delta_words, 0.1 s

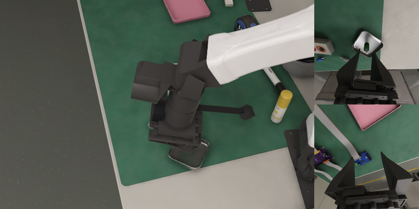R -49 650 950, 5 100 1, -3 1 -100, 75. L 66 726 419, -15 99 3, -8 2 -100, 35. Camera 770, 0 81 58, 100 1 0

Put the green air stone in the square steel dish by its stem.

L right 2 tipaway 0
